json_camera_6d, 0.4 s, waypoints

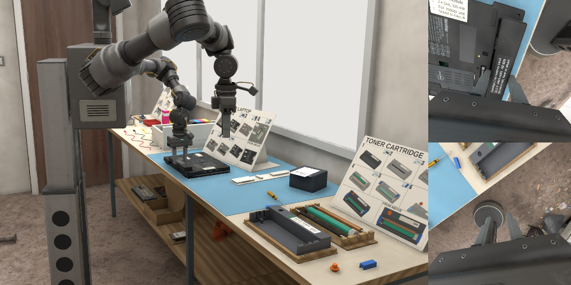R 37 -32 1444, 0 97 24, 11 24 -96, 30. L -160 85 2159, -1 97 24, -90 10 -43, 40. Base. Camera 1457, 0 -97 -24
{"right": {"position": [0.037, -0.032, 1.444], "rotation": [0.994, -0.025, 0.106, 0.109, 0.239, -0.965], "gripper": 0.030}, "left": {"position": [-0.160, 0.085, 2.159], "rotation": [0.444, 0.217, -0.870, -0.896, 0.100, -0.432], "gripper": 0.040}, "base": [0.000, 0.000, 0.000]}

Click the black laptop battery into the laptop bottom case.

{"right": {"position": [0.036, -0.032, 1.444], "rotation": [0.994, -0.025, 0.106, 0.109, 0.239, -0.965], "gripper": 0.030}, "left": {"position": [-0.162, 0.085, 2.158], "rotation": [0.444, 0.216, -0.870, -0.896, 0.101, -0.432], "gripper": 0.030}, "base": [0.000, 0.000, 0.000]}
